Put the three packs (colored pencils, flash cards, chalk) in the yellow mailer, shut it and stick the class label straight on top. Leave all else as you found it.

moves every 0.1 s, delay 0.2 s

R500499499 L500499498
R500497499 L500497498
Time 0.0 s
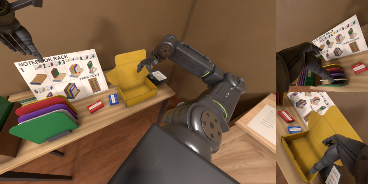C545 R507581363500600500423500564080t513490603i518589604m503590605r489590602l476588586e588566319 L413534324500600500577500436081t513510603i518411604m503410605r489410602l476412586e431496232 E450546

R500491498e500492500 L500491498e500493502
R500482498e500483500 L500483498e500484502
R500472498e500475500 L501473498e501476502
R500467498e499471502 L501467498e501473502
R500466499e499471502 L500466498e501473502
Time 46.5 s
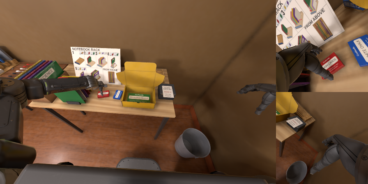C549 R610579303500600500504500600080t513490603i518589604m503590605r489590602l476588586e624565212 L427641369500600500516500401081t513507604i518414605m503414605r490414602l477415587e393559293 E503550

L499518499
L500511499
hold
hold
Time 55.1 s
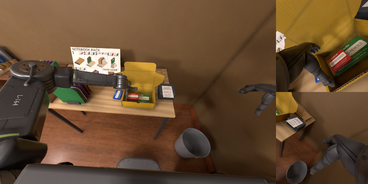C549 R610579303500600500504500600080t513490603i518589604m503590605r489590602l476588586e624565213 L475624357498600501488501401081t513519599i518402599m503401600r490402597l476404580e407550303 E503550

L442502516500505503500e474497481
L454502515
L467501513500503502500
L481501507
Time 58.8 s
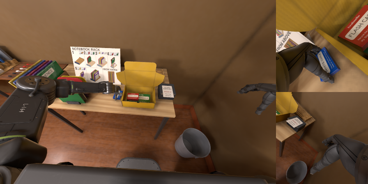C549 R610579303500600500504500600080t513490603i518589604m503590605r489590602l476588586e624564212 L455650368493600501481500402081t513514602i518410604m503416605r490415602l476414587e407565302 E503550

Lt500476504i500512503m501506501r500504501
Lt500475504i500512503m501508501l500502501
L500499500t500474504i500514503m501514500
L500494500t500472504i500515503r500504501
L499488499l500498499
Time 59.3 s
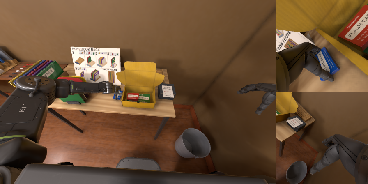C549 R610579303500600500504500600080t513490603i518589604m503590605r489590602l476588586e624564213 L455650368493600501481500402081t513510603i518414605m503416605r490416602l476412586e407565302 E503550

L497478495i499513502m500512499e493484498
L494469490
L493457483r500503500l500502501
L494447478
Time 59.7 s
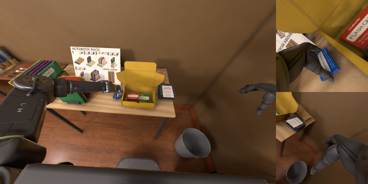C549 R610579303500600500504500600080t513490603i518589604m503590605r489590602l476588586e624564212 L455646367493600501481500402081t513511603i518415605m503417605r490416603l476411585e404561301 E503550

L504442474e480468486
L517443472500499500500r500504500l500499499e491469493
L536455474500497500500
L553468477499496500500t499471504i500512502m501513500l500498499
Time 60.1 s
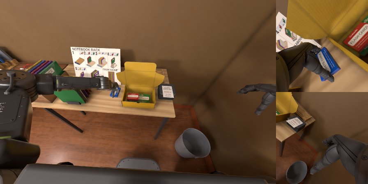C549 R610579303500600500504500600080t513490603i518589604m503590605r489590602l476588586e624565212 L455630361493600502481501402081t513511603i517415605m503416605r489416602l476413586e398552297 E503550

L564478481499496500500e541492526
L570483483499495500500i500511502r501505501e550494529
L571485485500495500500e556494528
L570485486500495500500e559495525
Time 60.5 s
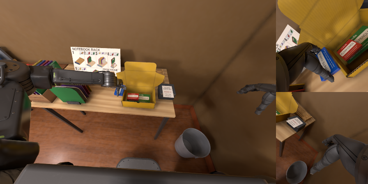C549 R610579303500600500504500600080t513490603i518589604m503590605r489590602l476588586e624564212 L471619354493600501485500401081t513511603i517416605m503417605r489416602l476411585e407547303 E503550

L568489490500496500500e561495521
L564495494500497500500e566492517
L555505503500498499500e559497512
L545514511500498499500
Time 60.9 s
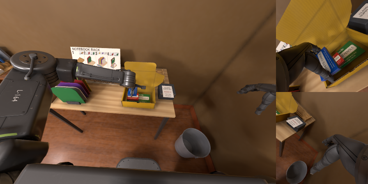C549 R610579303500600500504500600080t513490603i518589604m503590605r489590602l476588586e624564212 L496615350493600500491500400081t513511603i518415605m503417605r490417602l476411585e427545311 E503550

L531518514t498472504r500504501l500501500
L521517513e524519503
L511511508e514517502
L504505504m500513500l500499499
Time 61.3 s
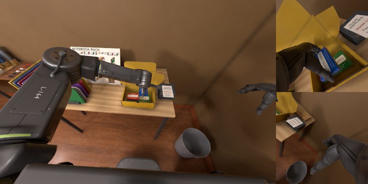C549 R610579303500600500504500600080t513490603i518589604m503590605r489590602l476588586e623564212 L508619354493600500493499400081t513511603i518415605m503417605r490416602l476412585e440548313 E503550

hold
hold
hold
hold
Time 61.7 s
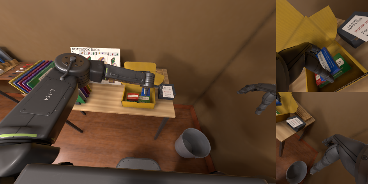C549 R610579303500600500504500600080t513490603i518589604m503590605r489590602l476588586e623564212 L510622355493600500493500400081t513511603i517415605m503417605r490416602l476411584e442551313 E503550

hold
hold
L498499500
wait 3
L499506502501501500500
L500514505501502500500
L500526507
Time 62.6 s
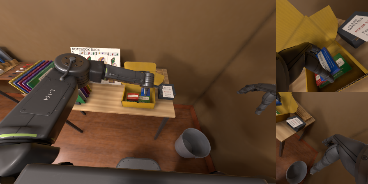C549 R610579303500600500504500600080t513490603i518589604m503590605r489590602l476588586e623564212 L510622356493600500493500400081t513511603i517415605m503417605r490416602l476411584e442551313 E503550

L501535508500502500500
L500542505500502500500e511526499
L500543502e511526498
L499537500e511522498
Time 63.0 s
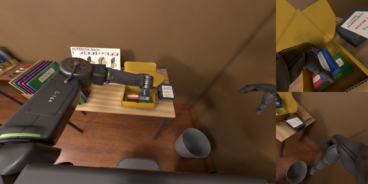C549 R610579303500600500504500600080t513490603i518589604m503590605r489590602l476588586e624564212 L510630358493600501491500400081t513511603i517415605m503417605r490416602l476411584e444558313 E503550

L499530499
L499523499
L499518498
L499511499
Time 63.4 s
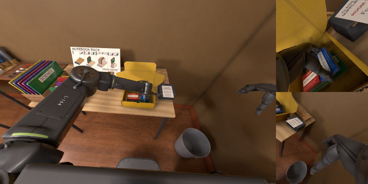C549 R610579303500600500504500600080t513490603i518589604m503590605r489590602l476588586e623564212 L510642359493600501490500401081t513511603i517415605m503417605r490416602l476411584e447564312 E503550

hold
hold
hold
R494502504502503504500e500504503 Lt499487503i500505501m500507500r500502500
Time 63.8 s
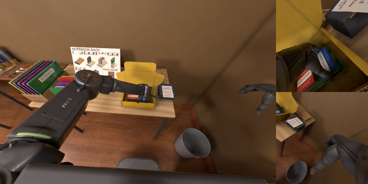C549 R610579303500600500504500600080t513490603i518589604m503590605r489590602l476588586e623564212 L510646359493600501490500401081t513511603i517415605m503417605r490416602l476411584e447566312 E503550

R487506510505506508500e500508503 Lt500501500i500501500m500501500r500501500
R477511520510510515500e499514505 L499499499i500499500m500499500r500499500l500499499
R468517528514514520500e498518506 L499497499t500501499i500498500m500498500r500498500l500498499
R460521535518518526500e497521507 L499490499t500501499i500498500m500498500r500497500l500497498
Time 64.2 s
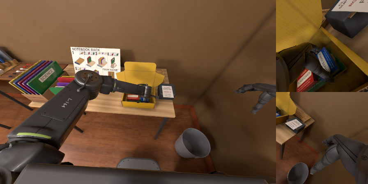C549 R606581306493600504510496599080t513490603i518589604m503590605r489590602l476588586e623566213 L510646359493600501490500401081t513514602i517414605m503416605r490416602l476411584e447566312 E503550

R455524539520521529500e498518507 L499481499t500502498i500498499m500497500r500497500l500497498
R452525540522522531500e499513510 L499466497t500505497i500493496m500490497r500491497l500494496
R450525539522523532500e500510518 L498454494501501499500t500503498i500492496l500496497
R449524536522522531500e501512524 L494446489505506497500t501501500i500493497r500494497l500499499
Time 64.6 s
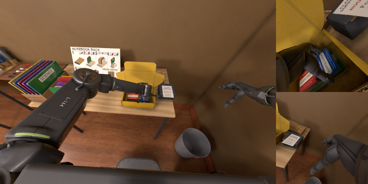C549 R593588319468591528534484593080t513489603i518589604m503590605r489590602l476588586e623572216 L510641358493600501490500401081t513516600i517412605m503411604r490411602l476406581e446563313 E503550

R449524534521521531500e498523531 L489443483510512494500t500499501l500502502
R448524532521520530500e483556534 L482449479517519490500i500497498l500503502
R445524532522520531500e456595532 L478458475521525487500t502500500
R440523532523521532500e424621529 L476466473524529485500t499500500
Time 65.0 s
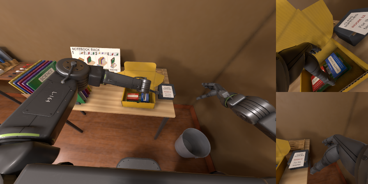C549 R575597333450563559565482574080t513489603i518589604m503590605r489590602l476588586e622579224 L507622354501599514477514404081t513516600i517408603m503405602r490405599l476407582e435552313 E503550

R435522533523521532500e395622525 L475469472526531484500t499500500
R436521531521521531500e378603519 L476469474529529483500l500500501
R440520528519520529500e372578513 L477467479531524483500
R450517522516516523500e388550508 L483466492533511485500
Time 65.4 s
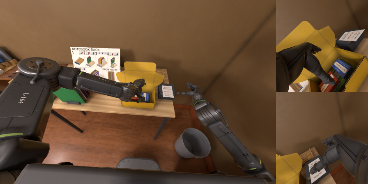C549 R559603343450533580583490556080t513489603i518589604m503590605r489590602l476588586e595616232 L502613348523591536455542421081t513516600i517409603m503404602r490405599l476407582e412553306 E503550

R463513516512512517500e417528506 L491465508533495486500
R477508510507508511500e451513505 L501466522532481487500
Re477505504 L508466531531473487500l500499499e532539512
L511467535529469487500e543549512
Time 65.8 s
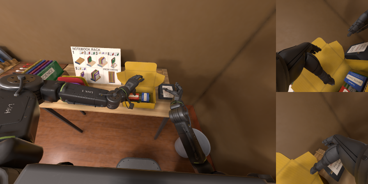C549 R547606350458510590591502542080t513489603i518589604m503590605r489590602l476588586e567629234 L499601349536568564462573443081t513516600i517409603m503404602r490405599l476407583e404563300 E503550

L511468536528468487500e550560507
L509474541525471488500l500499499e550562500
L507482547522477491500e548555496
L504492546516485494500e539542494
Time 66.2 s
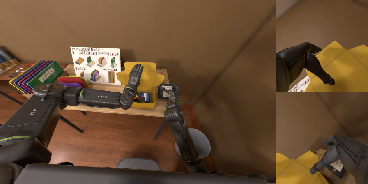C549 R545607350460508591591504540080t513489603i518589604m503590605r489590602l476588586e564629235 L501590362518540590489591461081t513516600i517408603m503404602r490405599l477409583e417579303 E503550

L502498538510492497500l500498499e528529494
L501501524e516517495
hold
Ll500499499
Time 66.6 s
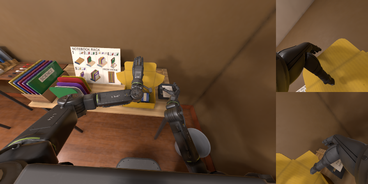C549 R545607350460508591591504540080t513489603i518589604m503590605r489590602l476588586e564629234 L502587376507527596498596473081t513516600i517408603m503404602r490405599l477408583e427590301 E503550

L499500500501500500500
hold
hold
hold
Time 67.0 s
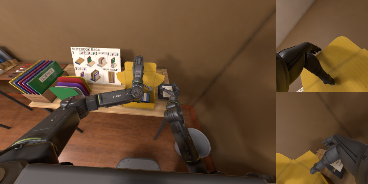C549 R545607350460508591591504540080t513489603i518589604m503590605r489590602l476588586e564629235 L502588377507526596498597474081t513516600i517408603m503404602r490405599l477407582e428591301 E503550

hold
hold
R500499498 L501499498
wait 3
L500499499
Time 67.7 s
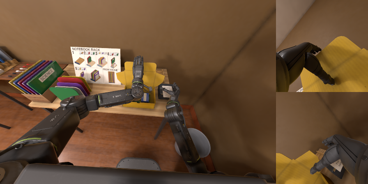C549 R545607350460508591591504540080t513489603i518589604m503590605r489590602l476588586e564629234 L502588377507526596498597474081t513516600i517408603m503404602r490405599l477407582e428591301 E503550

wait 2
Lt500494503i501502501m501504503r500503502l500504503
Lm501505503
Lm500505503r500504502l500504503
Li500501500m500503501r500503502
L500501499
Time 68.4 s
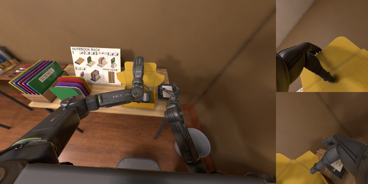C549 R545607350460508591591504540080t513489603i518589604m503590605r489590602l476588586e564629234 L502588377507526596498597474081t513511603i518410604m503409605r490408601l477411585e428591301 E503550

L500506500501500500500
L501510500503500500500e505512494
L501511499507500499500e507517491
L500509496511500499500e509522488
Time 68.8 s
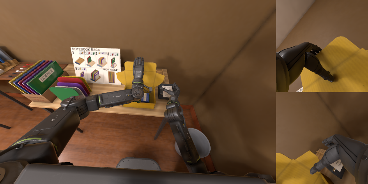C549 R545607350460508591591504540080t513489603i518589604m503590605r489590602l476588586e564629234 L502589377507525597498597475081t513510603i518411604m503410605r490410602l477412586e429592301 E503550

L499506494514500499500e509521487
L499505491515500499500i500501501e509521487
L499505487515500499500i500500501e509520486
L499506483513500499500e507521485
